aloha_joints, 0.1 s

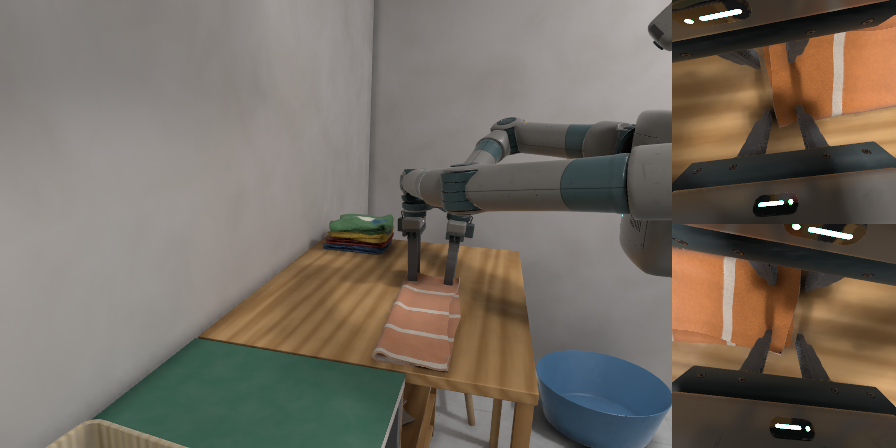R joints 93 52 -114 126 -105 66 -104, 491 -245 777, 7 7 -100, 1 -100 -7, 45. L joints 80 -23 -93 46 -96 88 69, 588 -241 778, -5 6 -100, -1 100 6, 45. Torso joints 632. Base. Camera 403 1108 1254, 29 -93 -24, -95 -30 1
[1.395, -0.394, -1.629, 0.796, -1.671, 1.539, 1.209, 0.35, 1.629, 0.909, -1.995, 2.194, -1.825, 1.160, -1.823, 0.35, 0.632, 0.000, 0.000, 0.000]

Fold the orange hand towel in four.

[1.394, -0.393, -1.631, 0.792, -1.669, 1.547, 1.204, 0.24, 1.621, 0.909, -1.992, 2.195, -1.832, 1.148, -1.818, 0.23, 0.632, 0.000, 0.000, 0.000]
